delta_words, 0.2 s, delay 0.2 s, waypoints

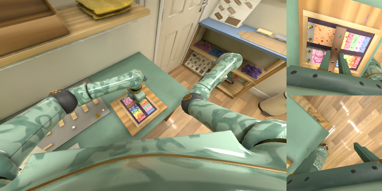R 412 519 375, 0 100 0, 99 0 11, 110. L -42 546 294, 0 100 0, 63 0 -78, 23. Base. Camera 637, 0 86 52, 100 0 0

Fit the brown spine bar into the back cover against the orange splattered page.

R away 1 L left 28 down 2 away 35 tipaway 0 close 23 B500500500
